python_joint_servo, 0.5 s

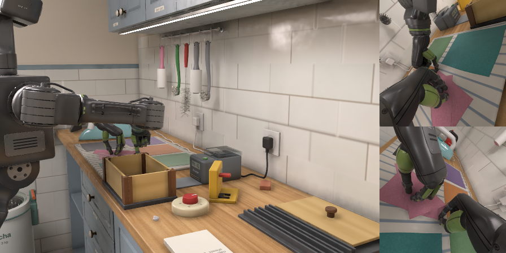R joints 81 9 -92 77 -113 48 -156, 542 109 27, 2 3 -100, 64 77 4, 0, tips 14 43 122, 17 52 124, 7 45 63, -10 43 56, -22 42 51. L joints 71 61 -79 112 78 -49 1, 470 182 35, 3 -2 -100, -64 76 -3, 5, tips 15 -37 124, 21 -57 125, 4 -57 125, -12 -57 122, -28 -60 109. Torso joints 438. Base. Camera -303 -1184 406, 65 74 -17, 75 -66 -1
right.servo_j([1.418, 0.164, -1.600, 1.343, -1.971, 0.838, -2.718])
right.gripper.move(0.000)
right.move_thumb(0.014, 0.043, 0.122)
right.move_index(0.017, 0.052, 0.124)
right.move_middle(0.007, 0.045, 0.063)
right.move_ring(-0.010, 0.043, 0.056)
right.move_little(-0.022, 0.042, 0.051)
left.servo_j([1.239, 1.059, -1.387, 1.951, 1.357, -0.854, 0.014])
left.gripper.move(0.005)
left.move_thumb(0.015, -0.037, 0.124)
left.move_index(0.021, -0.057, 0.125)
left.move_middle(0.004, -0.057, 0.125)
left.move_ring(-0.012, -0.057, 0.122)
left.move_little(-0.028, -0.060, 0.109)
torso.move(0.438)
base.move(0.000, 0.000, 0.000)

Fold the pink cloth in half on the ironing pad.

right.servo_j([1.415, 0.164, -1.602, 1.340, -1.972, 0.837, -2.721])
right.move_thumb(0.018, 0.057, 0.116)
right.move_index(0.019, 0.038, 0.117)
right.move_ring(-0.011, 0.043, 0.056)
right.move_little(-0.021, 0.041, 0.052)
left.servo_j([1.226, 1.054, -1.391, 1.941, 1.349, -0.841, 0.009])
left.move_thumb(0.015, -0.036, 0.124)
left.move_index(0.021, -0.056, 0.125)
left.move_ring(-0.012, -0.057, 0.121)
